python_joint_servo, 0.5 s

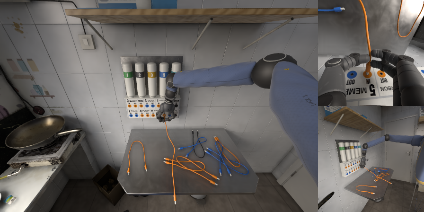R joints 105 14 -114 83 -61 14 61, 883 65 201, 9 17 -98, -21 97 15, 1, tips 0 -14 159, 15 8 161, -15 9 160. Torso joints 719. Base. Head 7 31. Camera 148 8 778, 85 11 -52, 13 -99 0
arm.servo_j([1.827, 0.241, -1.983, 1.452, -1.057, 0.253, 1.056])
arm.gripper.move(0.001)
arm.move_thumb(0.000, -0.014, 0.159)
arm.move_index(0.015, 0.008, 0.161)
arm.move_middle(-0.015, 0.009, 0.160)
torso.move(0.719)
base.move(0.000, 0.000, 0.000)
head.move(0.130, 0.537)

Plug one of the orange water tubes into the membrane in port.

arm.servo_j([1.823, 0.233, -1.985, 1.433, -1.056, 0.257, 1.046])
arm.gripper.move(0.000)
arm.move_thumb(0.000, -0.011, 0.158)
arm.move_index(0.015, 0.005, 0.159)
arm.move_middle(-0.015, 0.008, 0.159)
head.move(0.129, 0.538)
